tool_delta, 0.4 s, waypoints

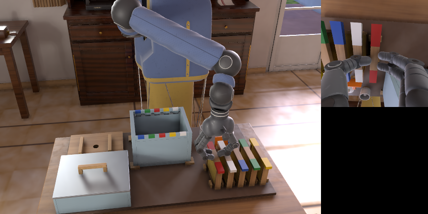R 194 776 910, 0 100 0, -99 0 -12, 15, tips 0 -19 159, 15 18 160, -15 18 160. Base. Camera 893, 0 53 85, 100 1 0

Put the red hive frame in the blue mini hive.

R500499497500500500485t500504498i500497499m500497499
